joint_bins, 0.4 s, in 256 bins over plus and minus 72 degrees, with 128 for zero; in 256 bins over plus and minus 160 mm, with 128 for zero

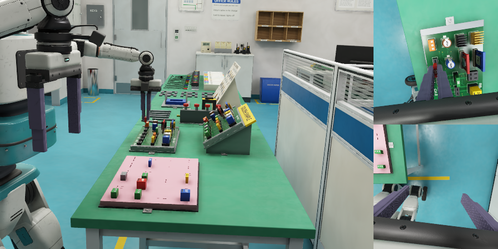R joints 111 66 -82 117 -69 110 -126, 360 -301 1061, 0 0 -100, 0 -100 0, 128. L joints 71 108 -79 90 96 -82 -99, 258 650 888, 0 0 -100, 99 15 0, 8. Torso joints 333. Base. Camera 753 -1013 1280, -18 96 -24, 98 19 3

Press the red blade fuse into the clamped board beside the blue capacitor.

128 128 128 128 128 128 128 255 127 128 125 127 128 133 128 0 128 128 128 128
